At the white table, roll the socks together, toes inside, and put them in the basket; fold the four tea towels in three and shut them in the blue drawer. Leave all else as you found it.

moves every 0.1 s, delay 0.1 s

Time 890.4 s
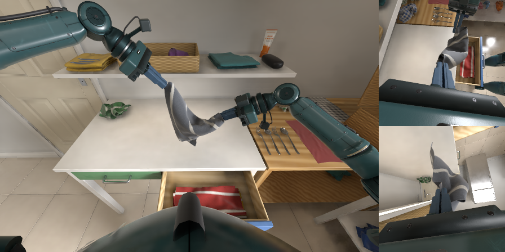C543 R523577345418555515485504401002e609570278 L478553353564576511495518402002e392520291 E500543

R511474501499496482500 L491528499495498492500
R509472502500497482500 L493526498496498492500
R507471503501497482500 L495523498497499492500
R506470504501497482500 L496522498497500492500e493517495
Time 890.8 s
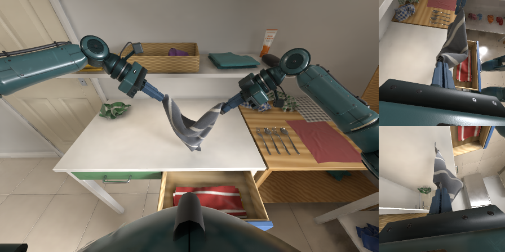C543 R528567345434575510492505400002e607559287 L474565352572569507498511401002e388530289 E500543

R505470504501498482500 L496522498497499492500e494514495
R505469504502498482500 L496523499497499492500
R505469503503498483500 L497523498497500492513
R504471502504499487500e491464507 L498521498498500491500e498512499
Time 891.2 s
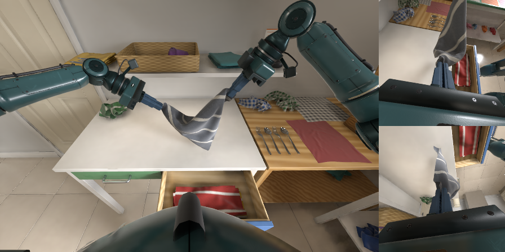C543 R530553347456589509497509400002e599545297 L472574351580560505500507400002e385536287 E500543

R504473501506501490500e499465500 L499521497498500491521e496521494
R504474500507502493500e502468497 L500522497498499491500e498527496
R502477499506501494500e500473497 L501525496498500491507e500529496
R501481500504501496500e498480498 L503526497498500490500e502532495
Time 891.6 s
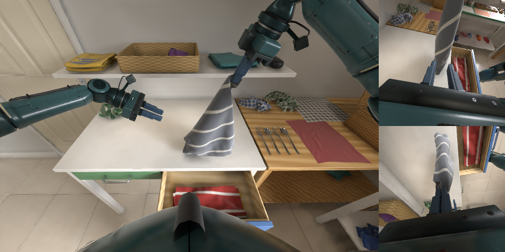C543 R532542347471594517498517401002e597531298 L472583350587550503501504400026e384546285 E500543

R500484500502500497500e496486500 L505528496498500490504e505538494
R500486500501500498500e496488500 L505529496499500491500e507539493
R500488500501500498500e497487499 L504527496499500492500e508536493
R500491500502501498500e499488498 L503521496499500494500e507528494
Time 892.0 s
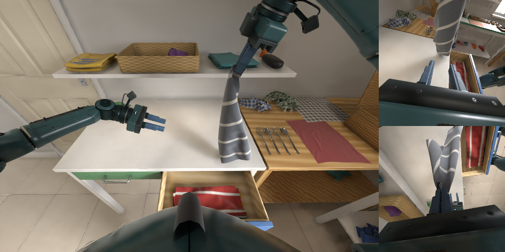C543 R532535347476595520499521402002e596524298 L473595348593537502502501400034e386560283 E500543

R500494500e500491498 L502513498500500496500e505517496
R500497500e500495498 Le503508498
hold
L500500500
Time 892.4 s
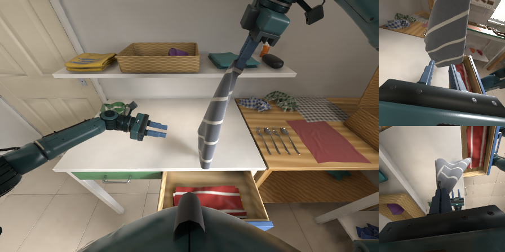C543 R532532347478595522498522403002e595520297 L474601347595531502502501400034e388569281 E500543

hold
hold
hold
hold
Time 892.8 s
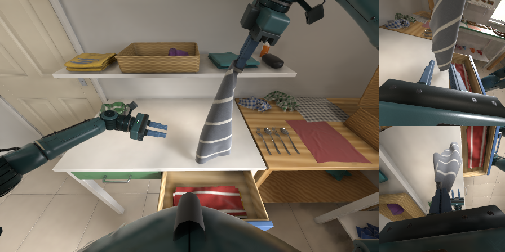C543 R532532347478595522498522403002e595520297 L474601347595531502502501400034e388569281 E500543

hold
hold
hold
hold
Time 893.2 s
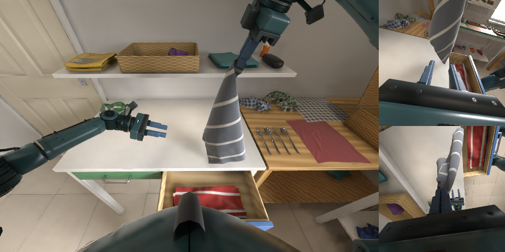C543 R532532347478595522498522403002e596520297 L474601347595531502502501400034e388569281 E500543

hold
hold
hold
hold
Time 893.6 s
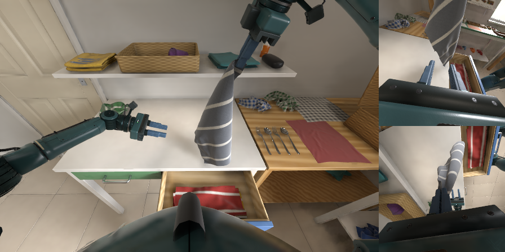C543 R532532347478595522498522403002e596520297 L474601347595531502502501400034e388569281 E500543

hold
hold
hold
hold
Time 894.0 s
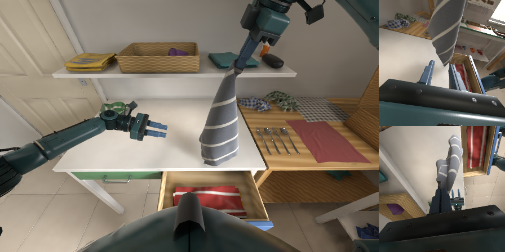C543 R532532347478595522498522403002e596520297 L474601347595531502502501400034e388569281 E500543

hold
hold
hold
hold
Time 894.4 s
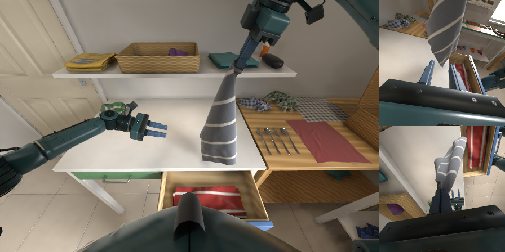C543 R532532347478595522498522403002e596520297 L474601347595531502502501400034e388569281 E500543

hold
hold
hold
hold
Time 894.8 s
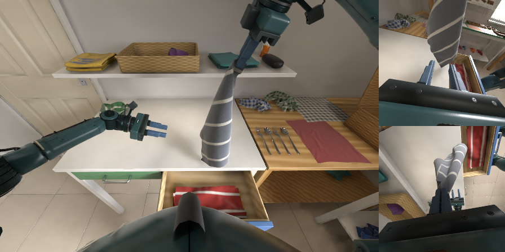C543 R532532347478595522498522403002e595520297 L474601347595531502502501400034e388569281 E500543

hold
hold
hold
hold
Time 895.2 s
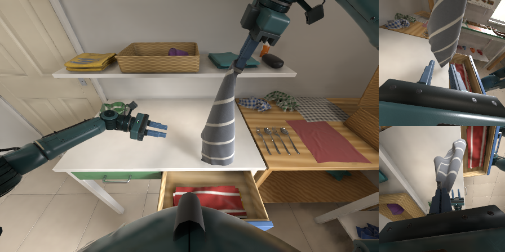C543 R532532347478595522498522403002e595520297 L474601347595531502502501400034e388569281 E500543

hold
hold
hold
hold
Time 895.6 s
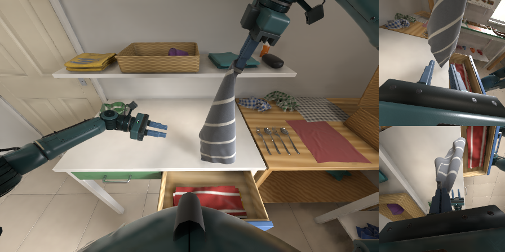C543 R532532347478595522498522403002e595520297 L474601347595531502502501400034e388569281 E500543

hold
hold
hold
hold
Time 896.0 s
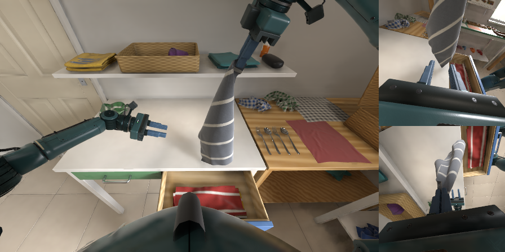C543 R532532347478595522498522403002e595520297 L474601347595531502502501400034e388569281 E500543

hold
hold
hold
hold
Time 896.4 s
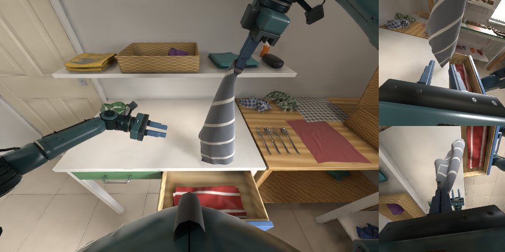C543 R532532347478595522498522403002e595520297 L474601347595531502502501400034e388569281 E500543

hold
hold
hold
hold
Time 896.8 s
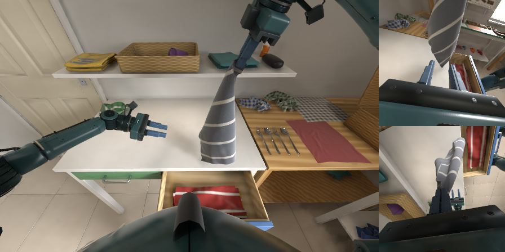C543 R532532347478595522498522403002e595520297 L474601347595531502502501400034e388569281 E500543

hold
hold
hold
hold
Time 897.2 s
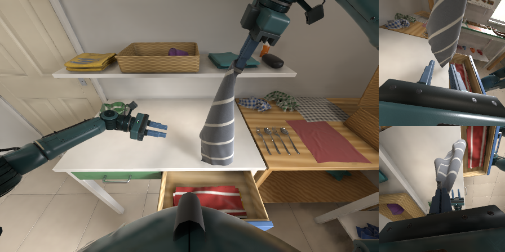C543 R532532347478595522498522403002e595520297 L474601347595531502502501400034e388569281 E500543

hold
hold
hold
hold
hold
